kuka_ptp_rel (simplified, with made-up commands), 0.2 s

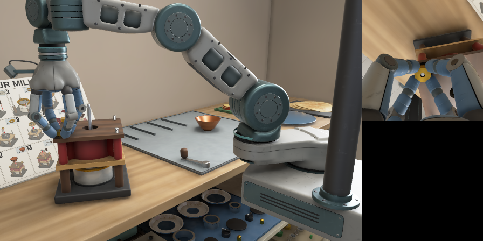R joints -59 3 41 49 50 90 95, 450 493 182, 0 0 -100, 4 -100 0, 20, tips 0 -20 157, 20 0 157, 0 20 158, -20 0 157. Torso joints 584. Base. Camera -265 817 397, 68 -69 -26, -71 -70 0

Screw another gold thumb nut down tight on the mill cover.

PTP_REL {A1 0.70, A2 -0.89, A3 0.53, A4 -0.93, A5 1.80, A6 0.57, A7 21.47}
GRIP(7.2)
SET_thumb({thumb_x 0.0, thumb_y -9.1, thumb_z 4.0})
SET_index({index_x 16.1, index_y 0.0, index_z 8.0})
SET_middle({middle_x 0.0, middle_y 16.0, middle_z 8.0})
SET_ring({ring_x -16.0, ring_y 0.0, ring_z 8.0})
